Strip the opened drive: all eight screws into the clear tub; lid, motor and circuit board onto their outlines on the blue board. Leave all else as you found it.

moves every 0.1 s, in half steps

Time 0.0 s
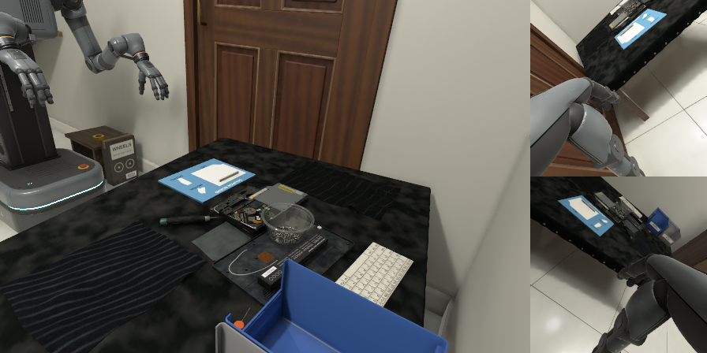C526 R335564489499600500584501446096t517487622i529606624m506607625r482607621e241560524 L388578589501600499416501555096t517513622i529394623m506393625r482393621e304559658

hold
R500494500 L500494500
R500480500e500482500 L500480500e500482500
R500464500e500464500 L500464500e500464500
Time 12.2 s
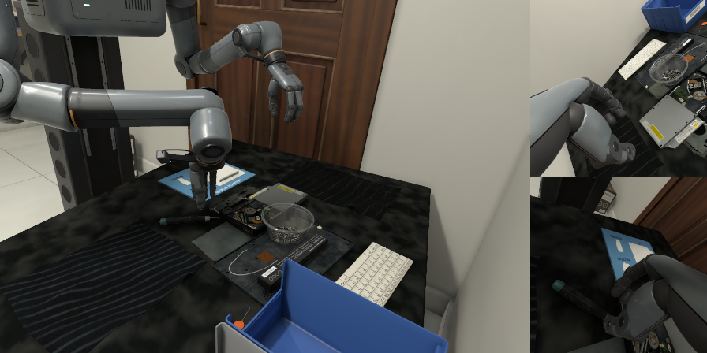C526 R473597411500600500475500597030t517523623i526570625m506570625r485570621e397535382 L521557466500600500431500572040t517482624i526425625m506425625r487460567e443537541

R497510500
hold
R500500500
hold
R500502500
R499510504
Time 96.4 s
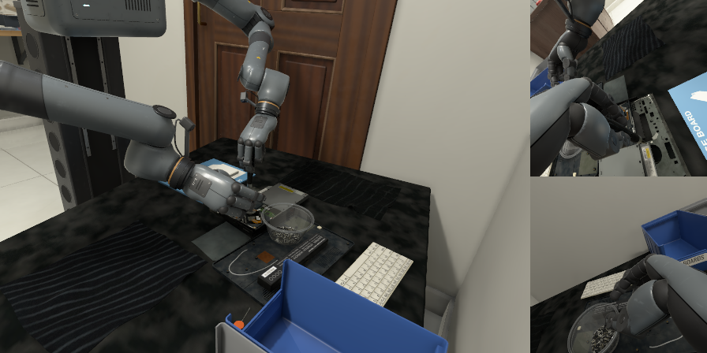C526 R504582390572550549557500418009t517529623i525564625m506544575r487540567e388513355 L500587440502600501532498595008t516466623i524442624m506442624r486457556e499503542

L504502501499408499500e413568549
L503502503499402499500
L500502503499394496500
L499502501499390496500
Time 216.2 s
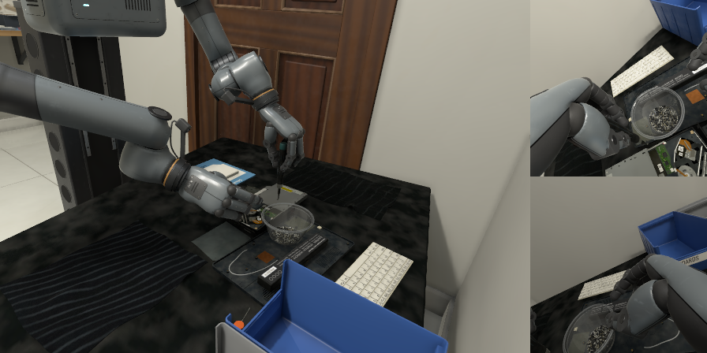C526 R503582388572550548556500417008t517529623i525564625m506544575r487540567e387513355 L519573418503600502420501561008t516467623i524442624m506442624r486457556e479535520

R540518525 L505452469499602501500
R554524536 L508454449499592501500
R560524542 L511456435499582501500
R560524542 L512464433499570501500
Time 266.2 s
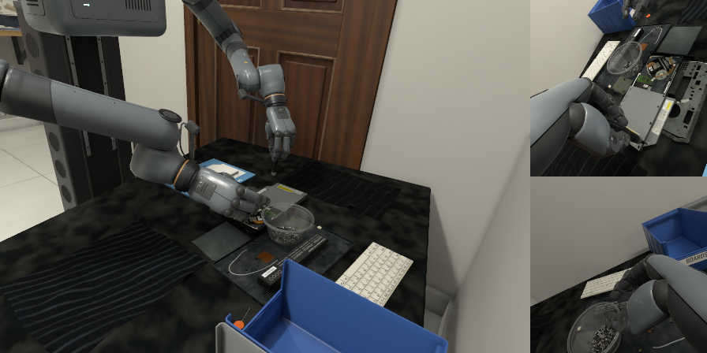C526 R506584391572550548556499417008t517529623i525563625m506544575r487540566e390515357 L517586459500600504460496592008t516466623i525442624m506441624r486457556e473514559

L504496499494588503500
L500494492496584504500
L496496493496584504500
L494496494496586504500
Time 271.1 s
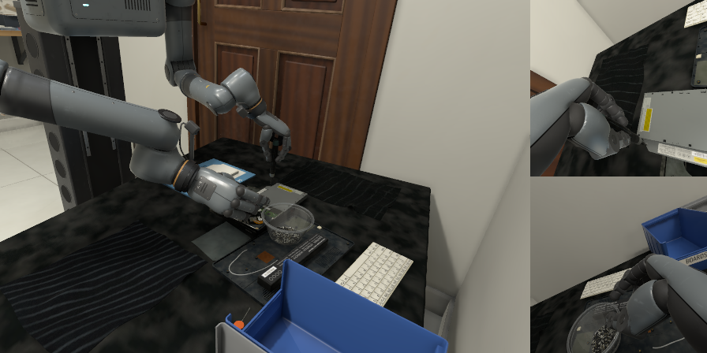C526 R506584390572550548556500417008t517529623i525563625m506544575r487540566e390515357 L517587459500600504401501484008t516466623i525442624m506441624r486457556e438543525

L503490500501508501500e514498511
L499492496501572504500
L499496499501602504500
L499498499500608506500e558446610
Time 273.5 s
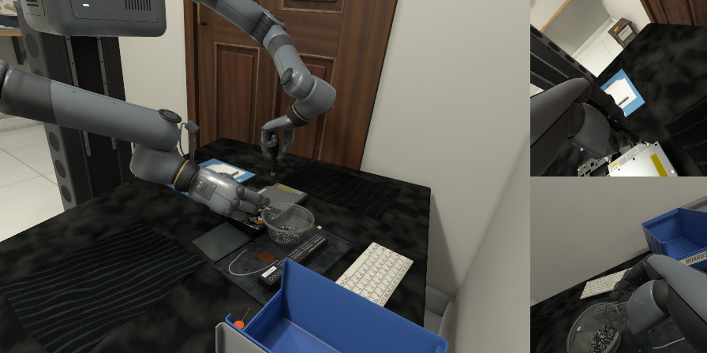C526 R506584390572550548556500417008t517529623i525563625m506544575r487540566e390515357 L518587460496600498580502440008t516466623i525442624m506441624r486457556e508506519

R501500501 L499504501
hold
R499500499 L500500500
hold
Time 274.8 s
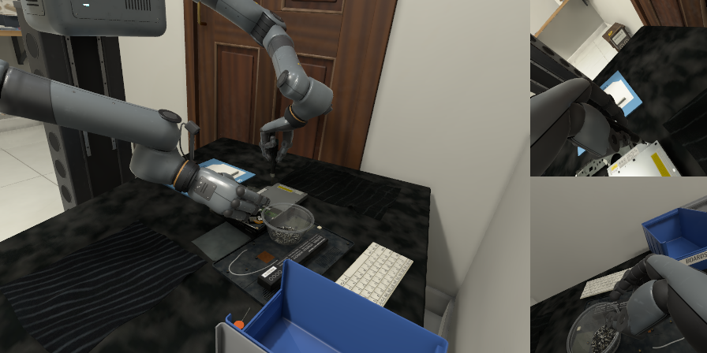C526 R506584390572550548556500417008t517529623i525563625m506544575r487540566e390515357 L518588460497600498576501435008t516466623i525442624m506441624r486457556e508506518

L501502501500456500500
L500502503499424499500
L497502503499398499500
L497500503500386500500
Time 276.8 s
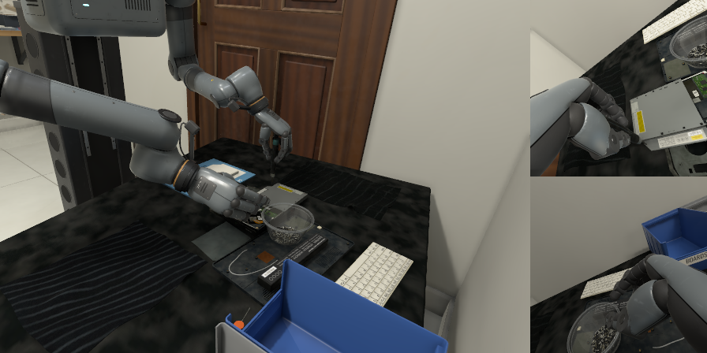C526 R506584391572550548556500417008t517529623i525563625m506544575r487540566e390515357 L517587459501600503402501518008t516466623i525442624m506441624r486457556e436541532

L501496499503410497500e521522433
L503492500501448499500e532512467
L501490499501514501500e530494529
L500494497501576504500e533472586
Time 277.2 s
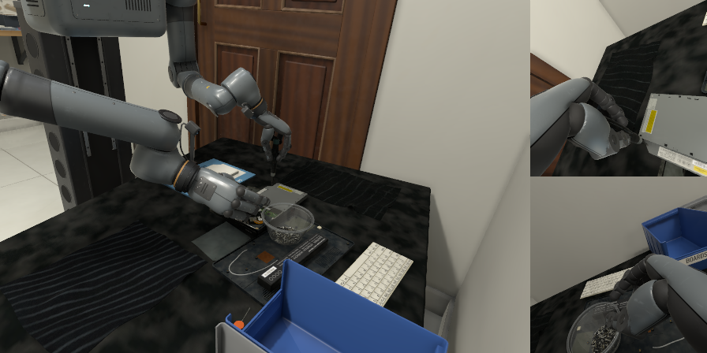C526 R506584390572550548556500417008t517529623i525563625m506544575r487540566e390515357 L518585458500600504401501484008t517466623i525442624m506441624r486457556e441543527

L499496499503604506500
L500498500500610506500e563440610
L501498501497610506500
L503496503497608506500
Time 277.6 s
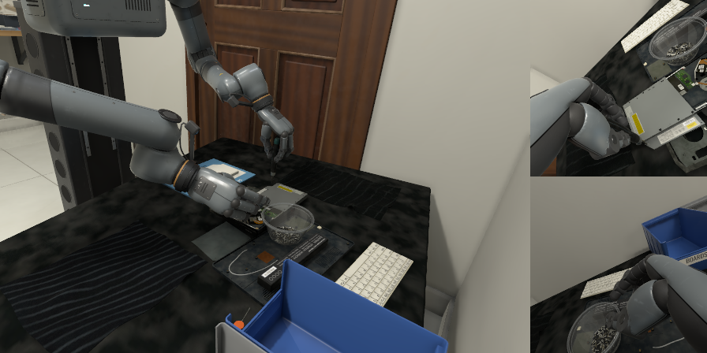C526 R506584391572550548556500417008t517529623i525563625m506544575r487540566e390515357 L517586459500600505419497558008t517466623i525442624m506441624r486457556e454531549

L504496504496606504500e624384571
L507498507494598506500
L507496504496592504500
L503494497496586504500
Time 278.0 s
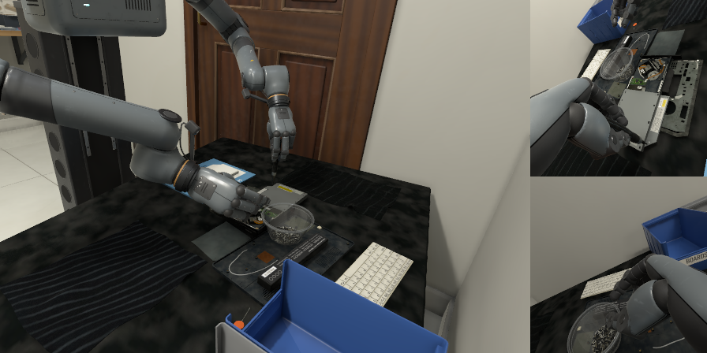C526 R506584391572550548556500417008t517529623i525563625m506544575r487540566e390515357 L518586459501600503481497598008t517466623i525442624m506441624r486457556e481506559

L499494493496582504500
L497496494496584504500
L493496496496588504500
L497498500494596506500
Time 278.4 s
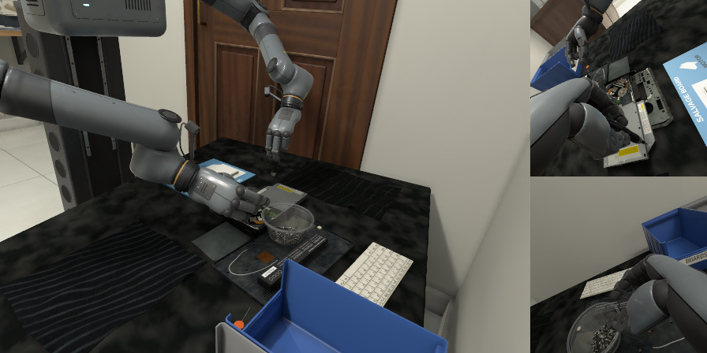C526 R506584391572550548556500417008t517529623i525563625m506544575r487540566e390515357 L517586459500600501542499591008t517466623i525442624m506441624r486457556e495497550

L503500506494604506500
L504500504494610506500
L504498501494610506500
L503498500496610504500
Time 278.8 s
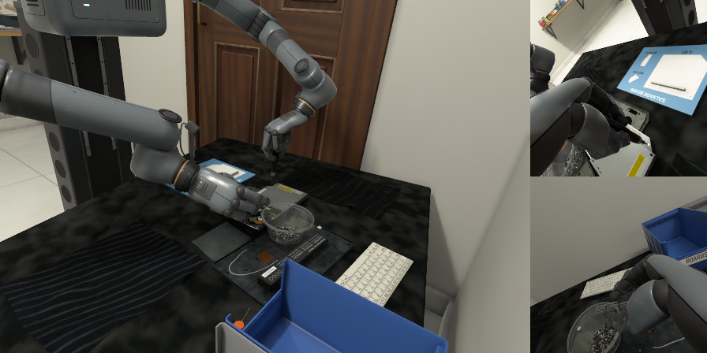C526 R506584391572550548556500417008t517529623i525563625m506544575r487540566e390515357 L518587460496600498594504534008t517466623i525442624m506441624r486457556e503504535

L503500500496610501500e530508421
Re506494497 L500500500494610500500
L500498500496606499500
L499500501497582497500
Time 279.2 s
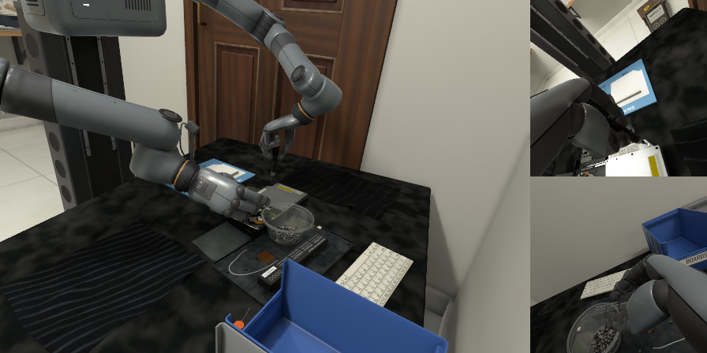C526 R506584390572550548556499417008t517529623i525563625m506544575r487540566e390514357 L518587460495600498593504464008t517466623i525442624m506441624r486457556e508505521

L497504500499552496500
L497504500500524497500
R501500501 L499502499
R500500500 L500502500500502500500
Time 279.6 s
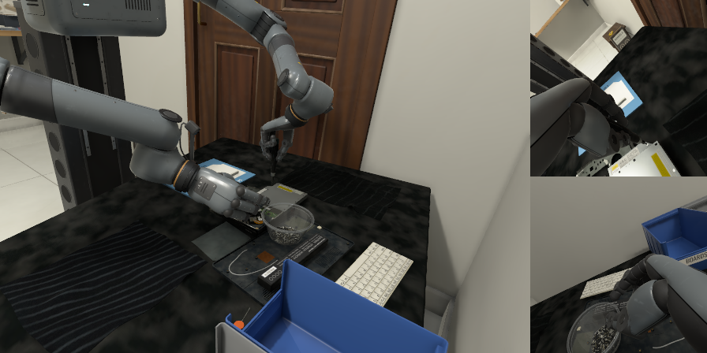C526 R506584391572550548556500417008t517529623i525563625m506544575r487540566e390514357 L518587460497600498577502436008t517466623i525442624m506441624r486457556e508505518

L500502500
hold
hold
L499498499
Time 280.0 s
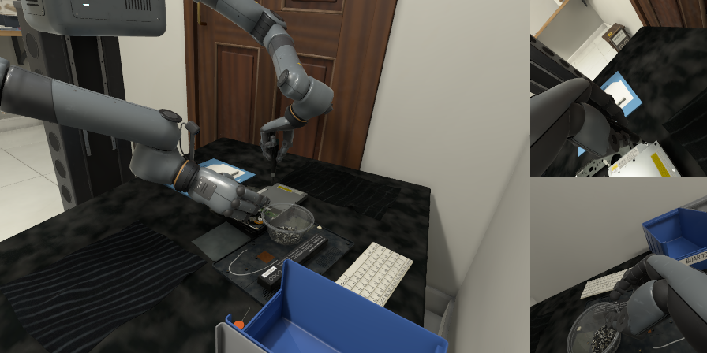C526 R506584390572550548556500417008t517529623i525563625m506544575r487540566e390514357 L518588460497600498576502435008t517466623i525442624m506441624r486457556e508505518

L499496499
L499498499
L500502500
hold
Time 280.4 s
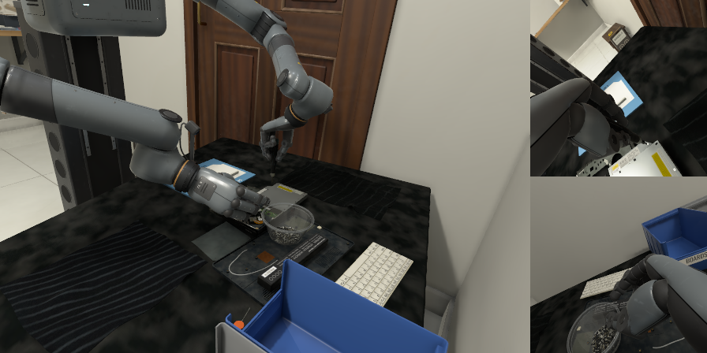C526 R506584390572550548556500417008t517529623i525563625m506544575r487540566e390514357 L518587460497600498576502435008t517466623i525442624m506441624r486457556e508505518

hold
hold
hold
hold
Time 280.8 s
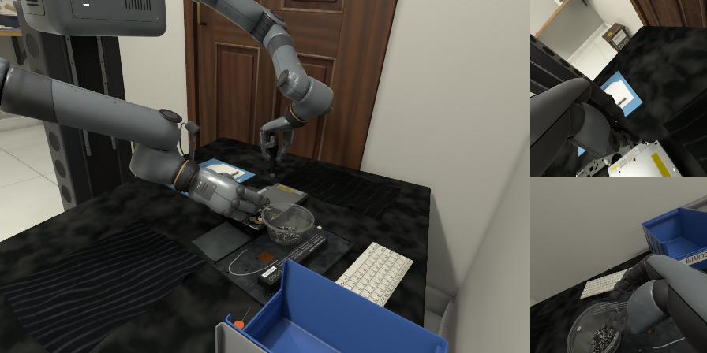C526 R506584390572550548556500417008t517529623i525563625m506544575r487540566e390514357 L518588460497600498576502435008t517466623i525442624m506441624r486457556e508505518

hold
hold
L499496501
hold
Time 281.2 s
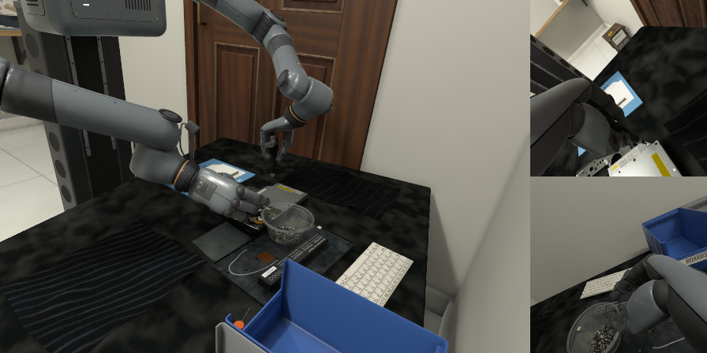C526 R506584390572550548556500417008t517529623i525563625m506544575r487540566e390514357 L518587460497600498576502435008t517466623i525442624m506441624r486457556e508505518

hold
L500502500
hold
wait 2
L499498499
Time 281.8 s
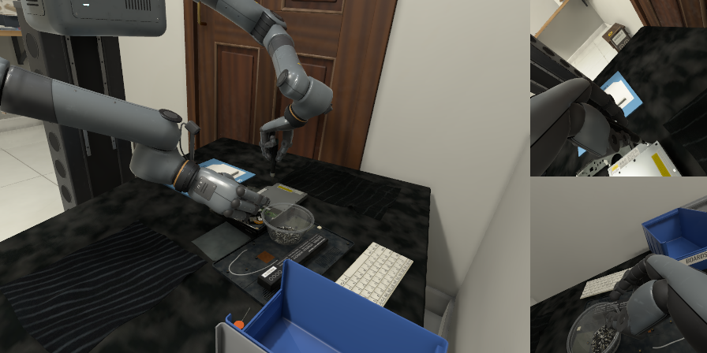C526 R506584390572550548556500417008t517529623i525563625m506544575r487540566e390514357 L518588460497600498576502435008t517466623i525442624m506441624r486457556e508505518

L500496497
L501498499
L500502500
hold
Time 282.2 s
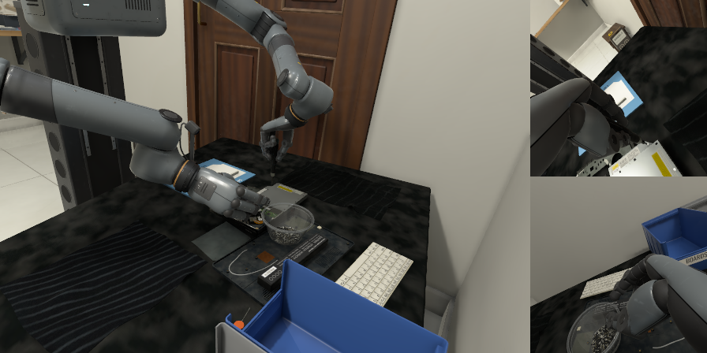C526 R506584390572550548556500417008t517529623i525563625m506544575r487540566e390514357 L518587460497600498576502435008t517466623i525442624m506441624r486457556e508505518

hold
hold
L501498501
L501496501
L501498501
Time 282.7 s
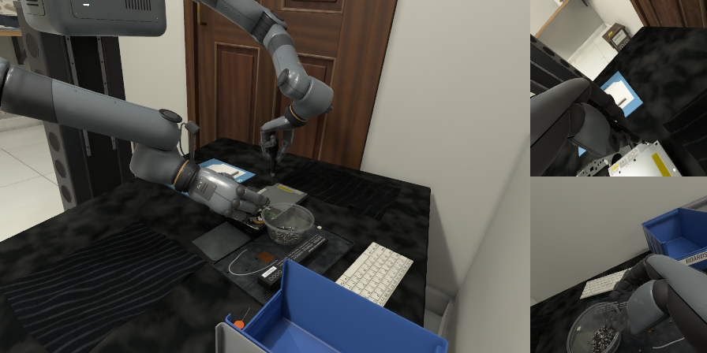C526 R506584390572550548556500417008t517529623i525563625m506544575r487540566e390514357 L518587460497600498576502435008t517466623i525442624m506441624r486457556e508505518

L500502500
hold
hold
hold
L500502503500480500500
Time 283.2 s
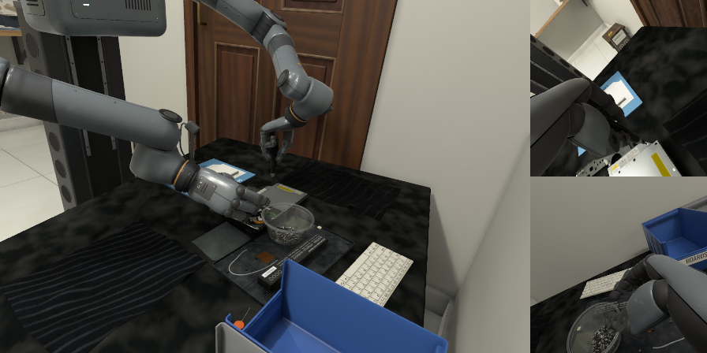C526 R506584390572550548556500417008t517529623i525563625m506544575r487540566e390514357 L518588460497600498576502435008t517466623i525442624m506441624r486457556e508505518

L500504503499456501500
L500502503497426500500
L497502503499398499500
L496500504500384500500e477488578
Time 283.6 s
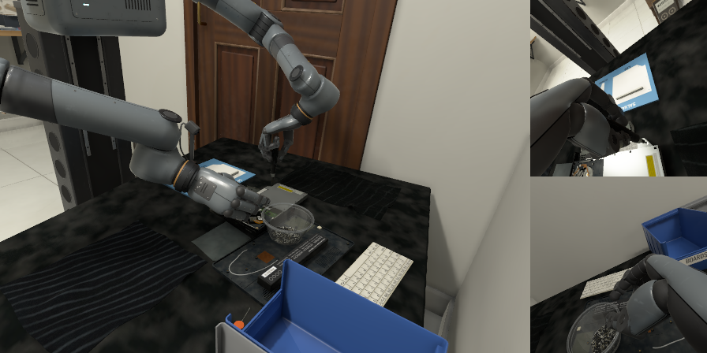C526 R506584390572550548556500417008t517529623i525563625m506544575r487540566e390514357 L518588461498600496596501472008t517466623i525442624m506441624r486457556e505506527

L497500503500382500500
L496500499500384500500
L494502497500382500500
L493500496500390497500
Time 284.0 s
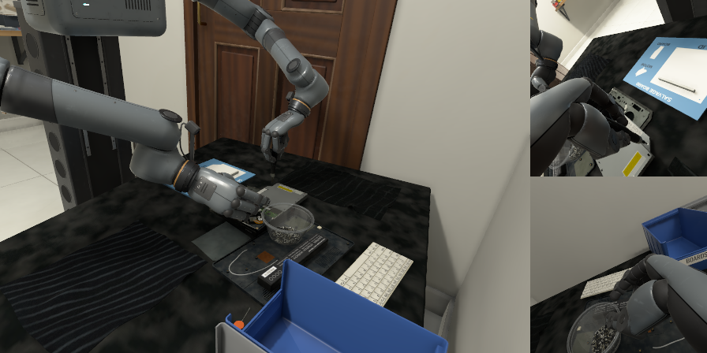C526 R506584391572550548556500417008t517529623i525563625m506544575r487540566e390514357 L517588460501600497576501566008t517466623i525442624m506441624r486457556e498501545

L494500494500400497500
L497500494499408499500
L499500496499416499500
L500500497499420499500e437536539
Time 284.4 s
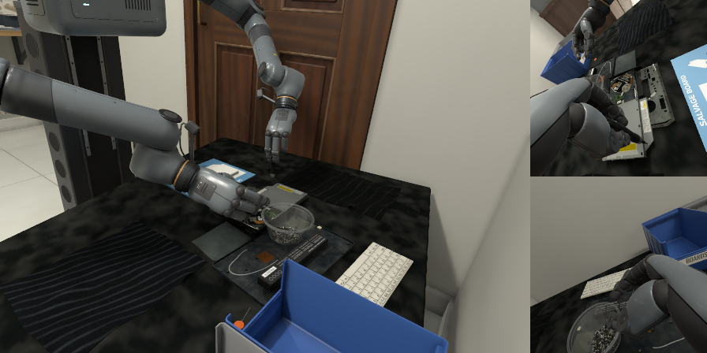C526 R506584390572550548556500417008t517529623i525563625m506544575r487540566e390514357 L516587460504600499516500599008t517466623i525442624m506441624r486457556e490497556

L503500503497416497500e397584533
L506502508497410497500
L503502506500402497500
L499502499501396496500
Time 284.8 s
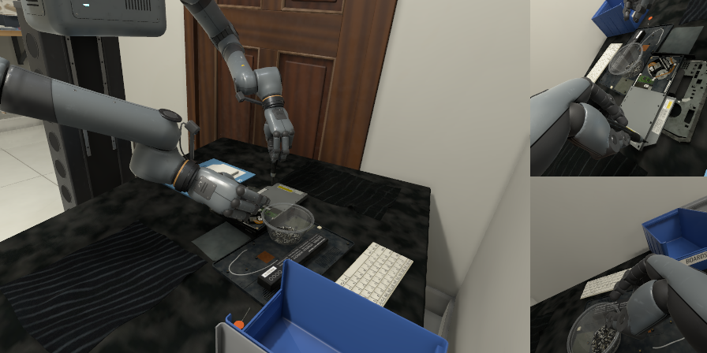C526 R506584391572550548556499417008t517529623i525563625m506544575r487540566e390514357 L517587460503600500451501587008t517466623i525442624m506441624r486457556e465518559

L497502494503388497500
L499502493503382497500
L500502494503380497500
L499502496503384497500e459550379
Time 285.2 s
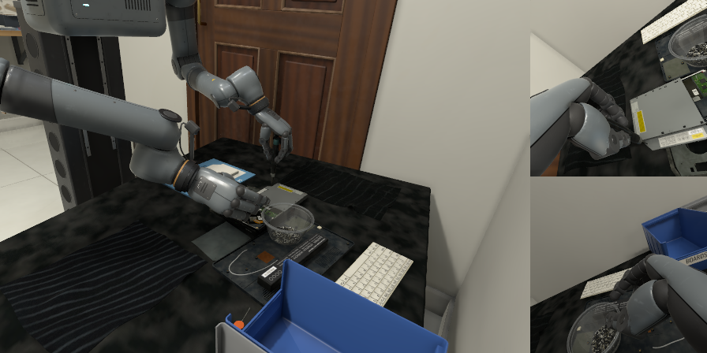C526 R506584390572550548556500417008t517529623i525563625m506544575r487540566e390514357 L517587459501600503402501519008t517466623i525442624m506441624r486457556e438540534

L500498497503410497500e509526422
L501492499501442499500e527512459
L501490499501508501500e527494521
L499492496501572504500e532474582
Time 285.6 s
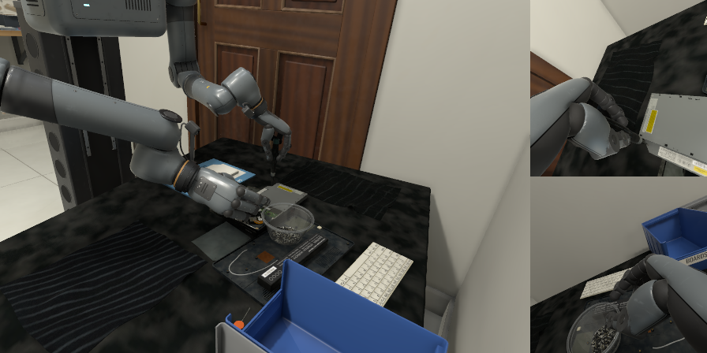C526 R506584390572550548556500417008t517529623i525563625m506544575r487540566e390514357 L518586459500600504403501477008t517466623i525442624m506441624r486457556e441543527

L499498499501602504500e543456610
L501498499500608506500
L501498499499610507500
L501496501497610506500e603404592
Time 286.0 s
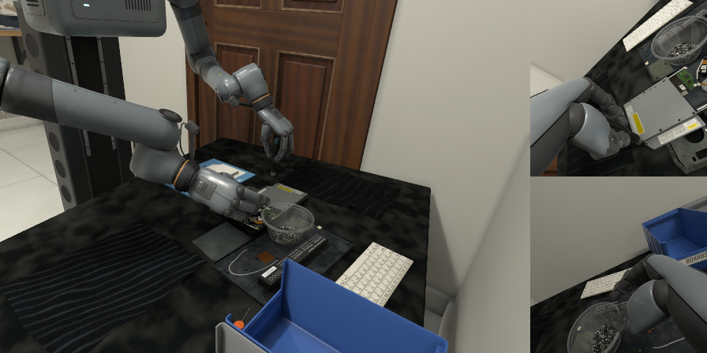C526 R506584391572550548556500417008t517529623i525563625m506544575r487540566e390514357 L517586458500600506418497557008t517466623i525442624m506441624r486457556e454531549

L503496506496606504500
L507498510494598506500
L507496504494594506500
L503494497494588503500
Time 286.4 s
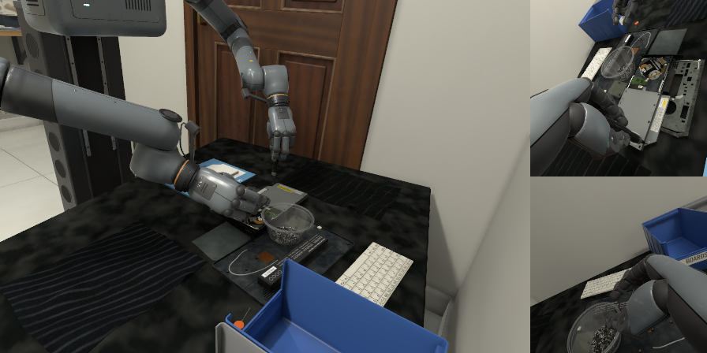C526 R506584391572550548556500417008t517529623i525563625m506544575r487540566e390514357 L518586460500600503479497598008t517466623i525442624m506441624r486457556e480506559

L499494493494584503500
L496496493496584504500
L493496493496586504500
L496498499494594506500
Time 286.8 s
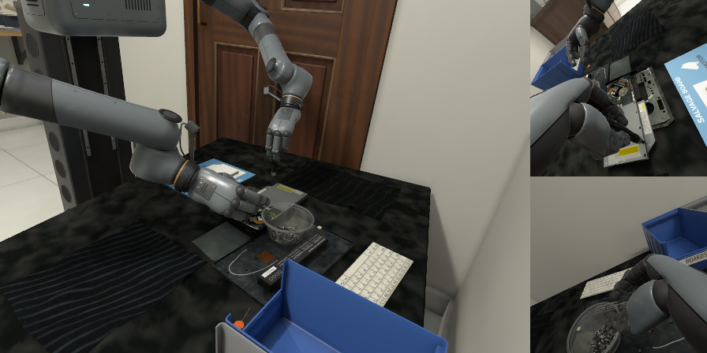C526 R506584390572550548556500417008t517529623i525563625m506544575r487540566e390514357 L517586459500600501533499594008t517466623i525442624m506441624r486457556e495497551

L503500506494604506500
L506500506494610506500
L504500501496610504500
L503498500496610504500
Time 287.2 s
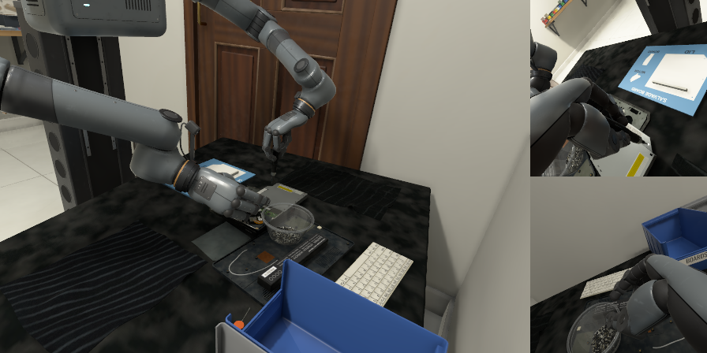C526 R506584391572550548556500417008t517529623i525563625m506544575r487540566e390514357 L518587460497600498593503536008t517466623i525442624m506441624r486457556e502504536

L501498501496610501500e533508418
L500498500494610500500
L500500500496608499500
L497502500497586497500
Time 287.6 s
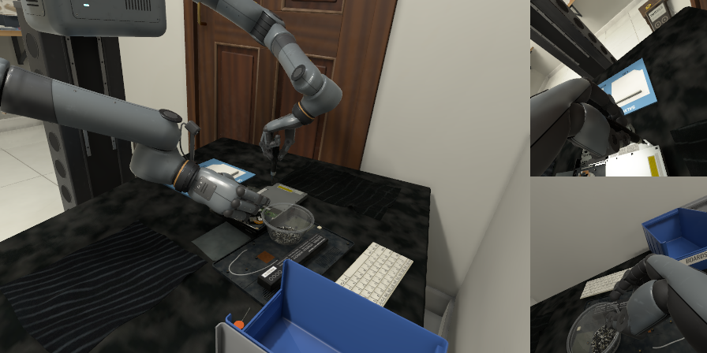C526 R506584390572550548556500417008t517529623i525563625m506544575r487540566e390514357 L518587461495600498590503457008t517466623i525442624m506441624r486457556e508505521

L496502499497554497500
L497504500499526499500
R501500501 L500504500
R501500501
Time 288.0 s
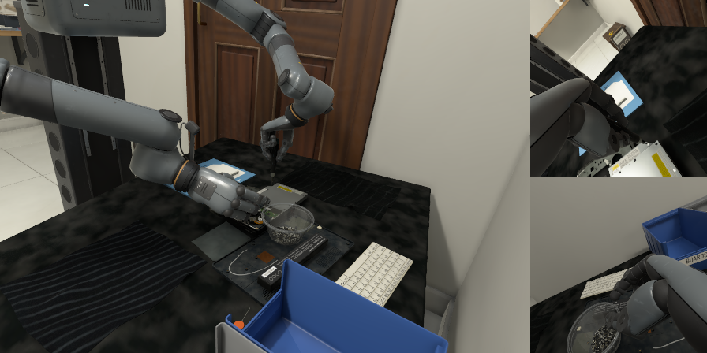C526 R506584391572550548556500417008t517529623i525563625m506544575r487540566e390514357 L518587461496600498576502436008t517466623i525442624m506441624r486457556e508505518

R500500500
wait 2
L499498499
L499496499
L500498500
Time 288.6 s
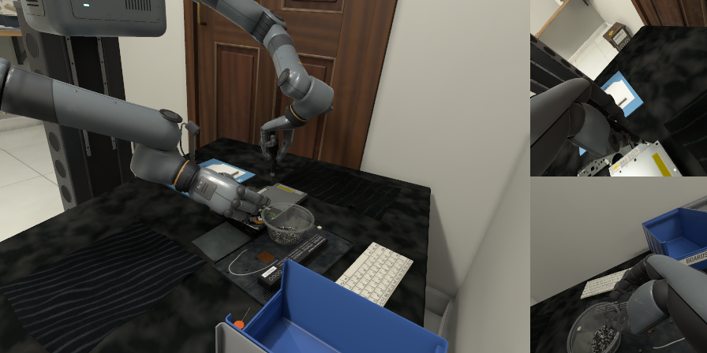C526 R507584391572550548556500417008t517529623i525563625m506544575r487540566e391514357 L518587460496600498577502436008t517466623i525442624m506441624r486457556e508505518

L500502500
Lt504464482
hold
hold
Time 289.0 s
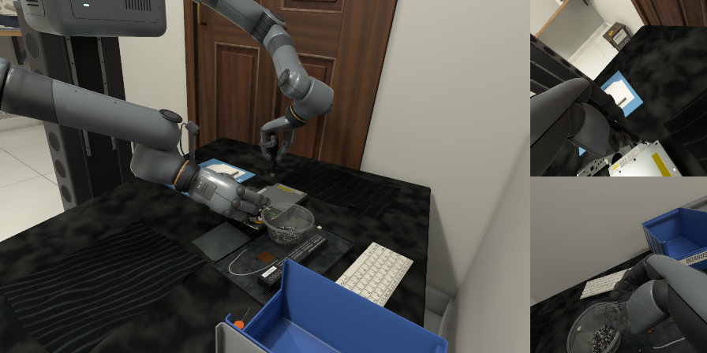C526 R507584391572550548556500417008t517529623i525563625m506544575r487540566e390514357 L518587460496600498577502436008t516466623i524442624m506441624r486457556e508506518

L499498501
L500496503
L501498501
L500502500
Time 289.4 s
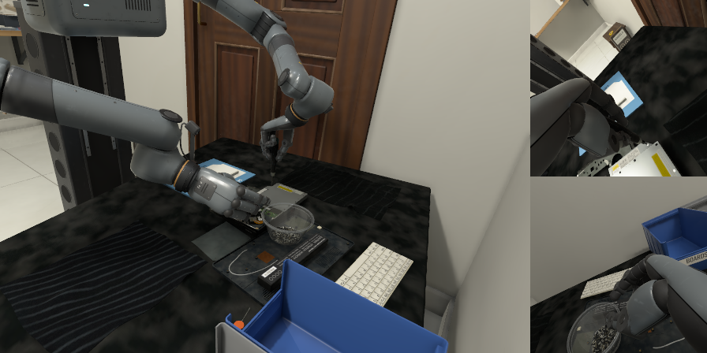C526 R507584391572550548556500417008t517529623i525563625m506544575r487540566e390514357 L518587461496600498577502436008t516466623i524442624m506441624r486457556e508505519

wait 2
L500500500
hold
L500500500500498500500
L500502500500482500500
L501504501500458500500
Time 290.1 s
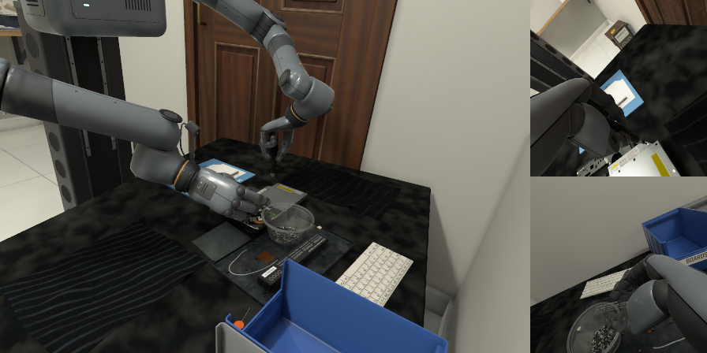C526 R507584390572550548556500417008t517529623i525563625m506544575r487540566e390514357 L518588460496600498580502440008t516466623i524442624m506441624r486457556e508506519

L500502503500426500500
L499502504499398499500e484492565
L496500504499386499500
L496500501500382500500
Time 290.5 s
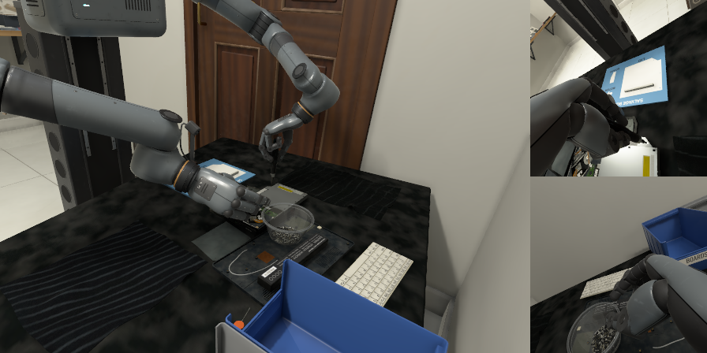C526 R507584391572550548556500417008t517529623i525563625m506544575r487540566e390514357 L517588461499600496600501505008t516466623i524442624m506441624r486457556e504505531

L496500499500382500500
L496502499499382499500
L494500497499392499500e461464577
L491500494500398497500
